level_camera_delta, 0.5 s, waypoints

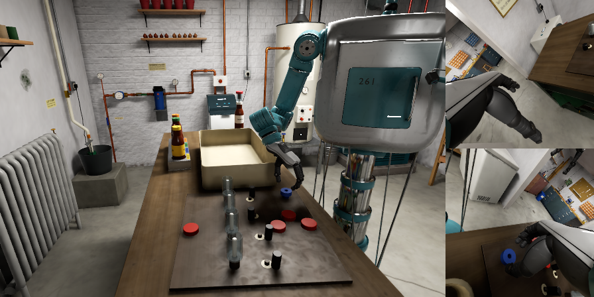R 206 387 737, 0 100 0, 63 0 -77, 49, tips 15 14 124, 24 78 125, 7 78 125. L 508 193 475, 0 100 0, 37 0 93, 96, tips 15 12 123, 21 -106 124, 4 -106 125. Base. Camera 453, -1 34 94, 100 1 0

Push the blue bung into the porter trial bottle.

R500529500500500500484t500507500i500496500m500497500 L500500500 B500500500
